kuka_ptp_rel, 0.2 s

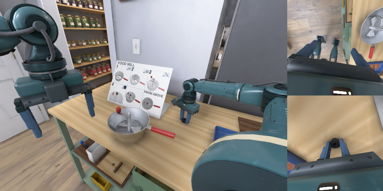R joints -44 93 32 85 93 -79 -88, 374 -574 14, 0 0 -100, 100 -9 0, 29. L joints 117 3 -89 78 -64 98 -103, 412 -60 251, 0 0 -100, 0 -100 0, 110. Torso joints 356. Base. Camera 100 -57 452, 69 -56 -47, -63 -78 0

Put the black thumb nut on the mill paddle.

R: PTP_REL {A1 1.69, A2 0.01, A3 0.80, A4 0.84, A5 -0.30, A6 -2.47, A7 -2.09}
R: GRIP(19.6)
